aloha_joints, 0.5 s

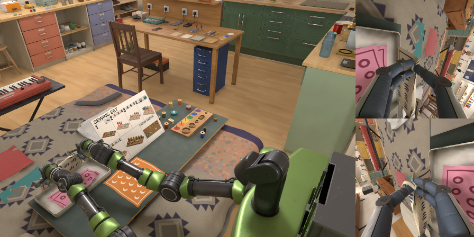R joints -11 63 43 -39 -20 -142, 993 -97 136, 76 -2 -65, -65 3 -76, 0, tips 0 -7 145, 12 6 147, -12 7 147. L joints -10 63 43 -34 -19 -147, 994 103 135, 76 1 -65, 65 1 76, 0, tips 0 5 145, 12 -9 146, -12 -8 146. Torso joints 256. Base. Camera -5 462 1042, 47 -68 -56, -83 -56 -1
[-0.175, 1.100, 0.757, -0.601, -0.335, -2.568, 0.00, 0.000, 0.005, 0.145, 0.012, -0.009, 0.146, -0.012, -0.008, 0.146, -0.189, 1.103, 0.756, -0.678, -0.356, -2.487, 0.00, 0.000, -0.007, 0.145, 0.012, 0.006, 0.147, -0.012, 0.007, 0.147, 0.256, 0.000, 0.000, 0.000]

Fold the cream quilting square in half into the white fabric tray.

[-0.178, 1.120, 0.689, -0.775, -0.282, -2.396, 0.00, 0.000, -0.019, 0.130, 0.012, 0.009, 0.137, -0.012, 0.010, 0.137, -0.189, 1.121, 0.690, -0.840, -0.304, -2.322, 0.00, 0.000, 0.016, 0.131, 0.012, -0.014, 0.136, -0.012, -0.013, 0.136, 0.256, 0.000, 0.000, 0.000]
